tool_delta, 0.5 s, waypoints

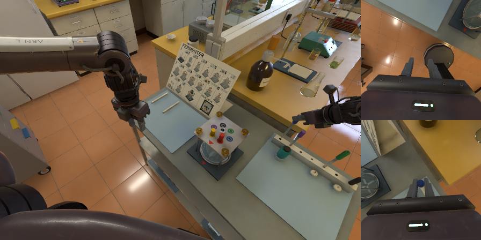R 494 540 446, -14 82 56, 97 0 25, 16. L -156 479 362, 0 100 0, 88 0 -47, 37. Base. Camera 751, 0 78 63, 100 0 0

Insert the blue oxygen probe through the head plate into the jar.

R560453415500500500484 L500500500500500500500 B500500500
